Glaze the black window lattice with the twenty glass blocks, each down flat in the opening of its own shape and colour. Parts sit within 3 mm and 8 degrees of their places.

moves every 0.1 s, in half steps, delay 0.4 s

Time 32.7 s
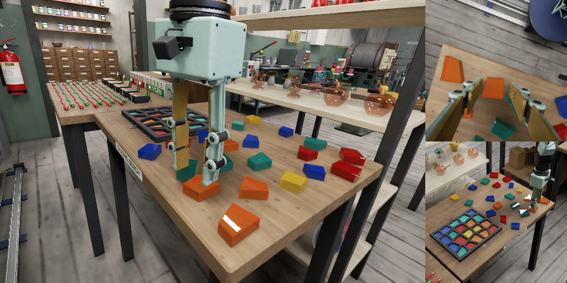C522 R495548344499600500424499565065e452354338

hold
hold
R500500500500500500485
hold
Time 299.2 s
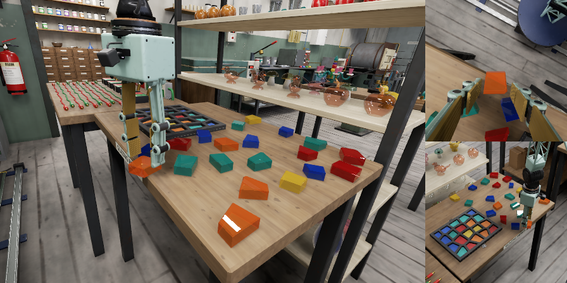C522 R465550366500600500417500555068e444350360

R500454500
R500474500
hold
hold
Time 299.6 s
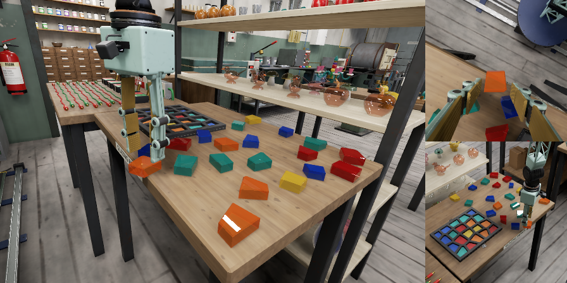C522 R465545366500600500417500555068e438344358

hold
R500502500
R498506499
R498510501
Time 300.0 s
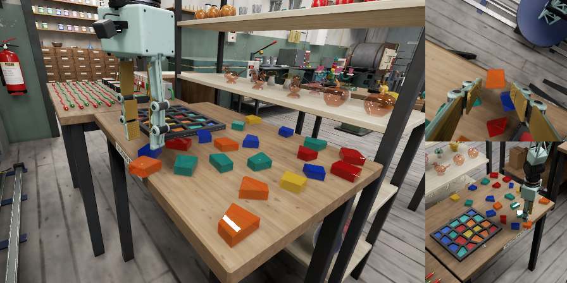C522 R465540366500600500417500555068e435341357

R497510503
R497510503500502500500
R498508501
R500506500
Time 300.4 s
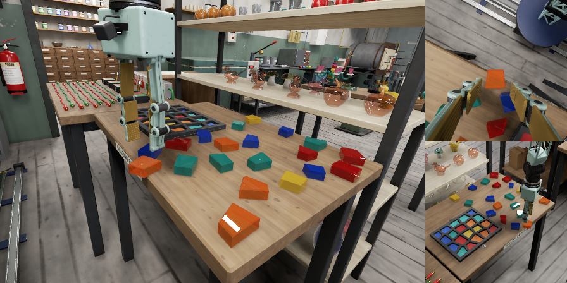C522 R464541367500600500417500555068e436342357

hold
hold
R500516500
R500532500
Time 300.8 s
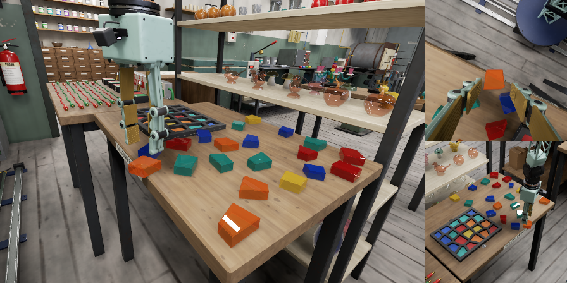C522 R464543367500600500417500556068e437344358

R500536500
R500528500500500500495
R500520500
R500514500
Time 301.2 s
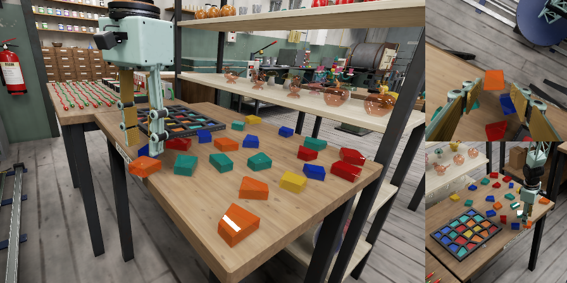C522 R464546367500600500417500556068e440346359

hold
hold
hold
R500500500500500500485
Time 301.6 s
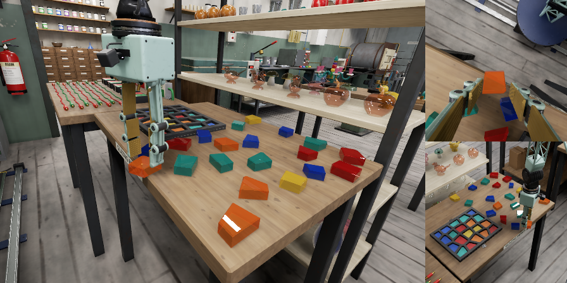C522 R464551367500600500417500556063e444350360

hold
hold
hold
hold
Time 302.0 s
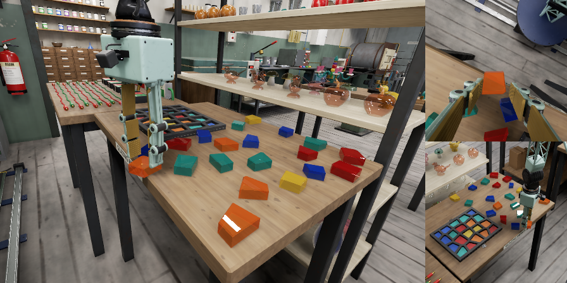C522 R464551367500600500417500556054e444350360

hold
R500500500
hold
hold
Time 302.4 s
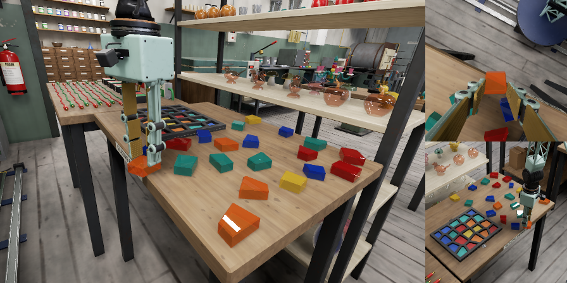C522 R464550367500600500417500556050e444350360

hold
R500500500
hold
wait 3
R500500500500500500520
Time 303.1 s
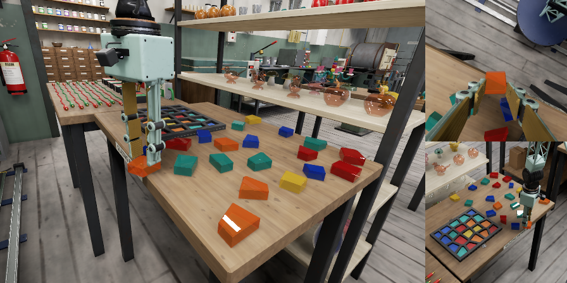C522 R464550367500600500417500556048e443350360

hold
hold
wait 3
R500492500
R500476500
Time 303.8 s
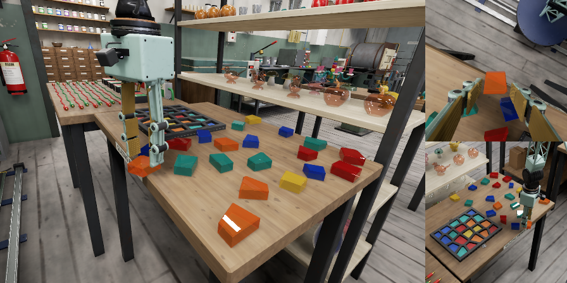C522 R464550367500600500417500556068e443350360

R500458500
R500448500
R500458500
R500480500
hold
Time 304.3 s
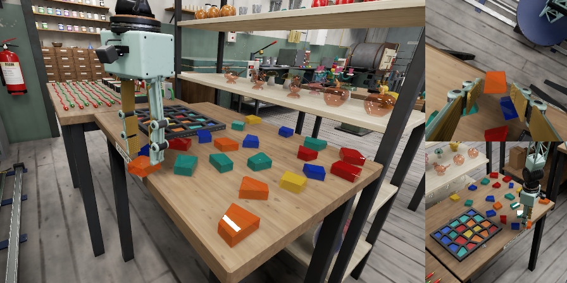C522 R464545367500600500417500556068e439346359

hold
hold
R500502500
R500506500
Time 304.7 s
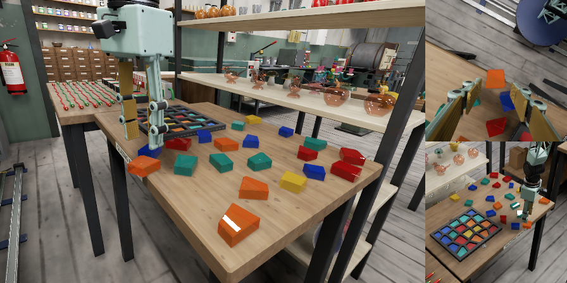C522 R464540367500600500417500556068e435341357

R498508501
R497510503
R497510503
R499510502
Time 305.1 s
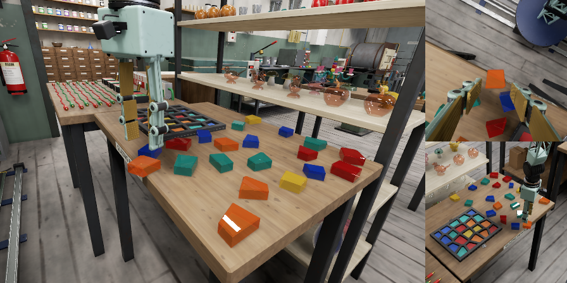C522 R464540367500600500417500556068e435342358

hold
hold
hold
R498516499
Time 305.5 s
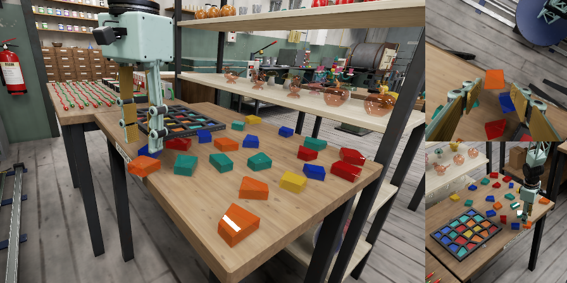C522 R464543367500600500417500556068e437343359

R499532498
R501538498
R500530500500500500495
R499520502
R500512500
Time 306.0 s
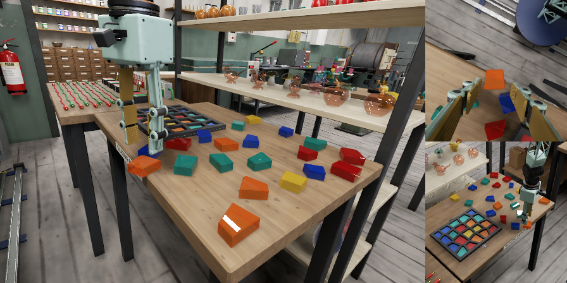C522 R463545367500600500417500556068e440346360

hold
R500500500
hold
R500500500500502500485
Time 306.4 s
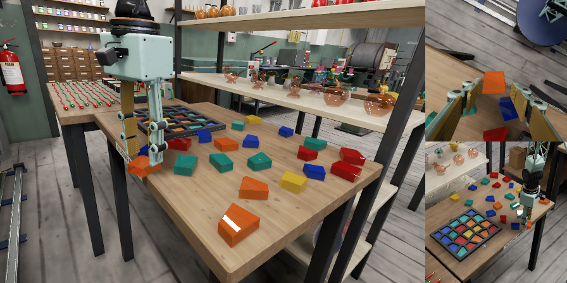C522 R463551367500600500417500556063e444350361

hold
R500500500500500500500
hold
hold
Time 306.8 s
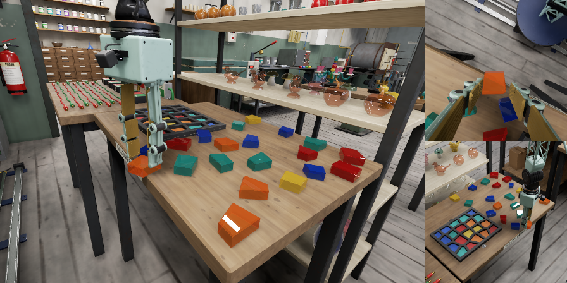C522 R463551367500600500417500556060e444350361

hold
hold
hold
R500502500
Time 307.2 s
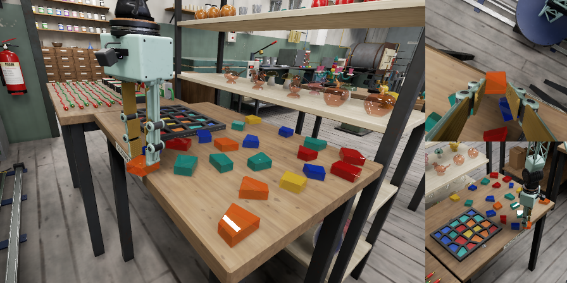C522 R463550367500600500417500556048e443350361

R500500500
hold
R500502500
R500504500
hold
R500506500
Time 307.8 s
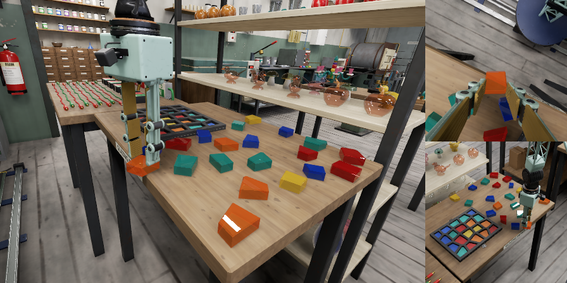C522 R463550367500600500417500556048e443350361

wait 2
R502506501
R504506501
R508506502
R514506504
